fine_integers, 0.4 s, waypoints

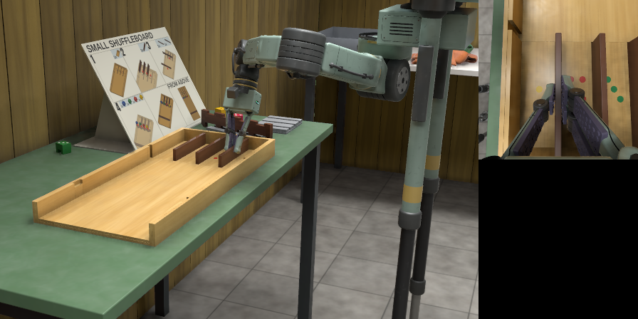R 562 158 43, 0 41 -91, 100 1 0, 8. Base. Camera -140 1724 543, 38 -87 -30, -91 -41 1
56228,15828,4323,-19765,-20035,-4249,815,0,0,0

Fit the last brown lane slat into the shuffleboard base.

56232,15824,4223,-19766,-20026,-4209,2314,-65,6,2
